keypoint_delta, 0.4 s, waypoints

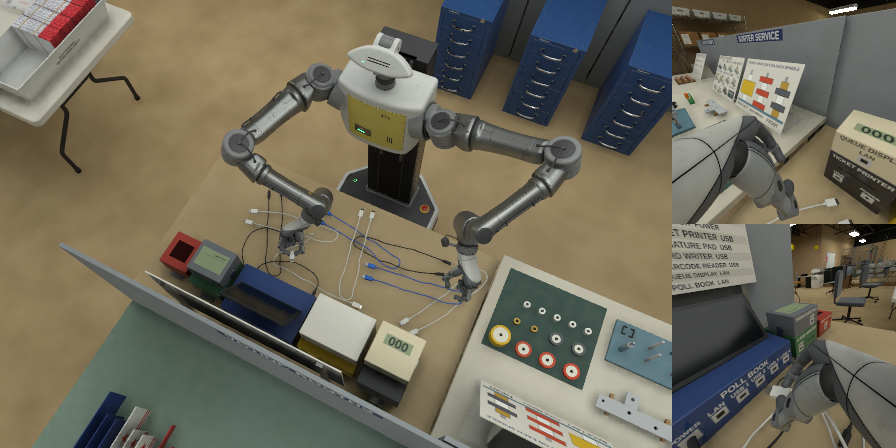R -243 1743 704, -1 77 -64, -100 1 3, 1, tips 18 40 122, 19 66 123, 7 48 68, -11 46 60. L 284 1615 514, -44 85 -29, -55 -1 83, 15, tips 16 -29 122, 18 -73 124, 7 -47 80, -11 -44 71. Base. Camera 1838, -5 90 43, 100 5 0

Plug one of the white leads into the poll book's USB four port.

R427523518437501506449501518t505535478i508463472m500500500r500500500 L500500500503500497498500504t500501500i500500500m500500500r500499500 B500500500
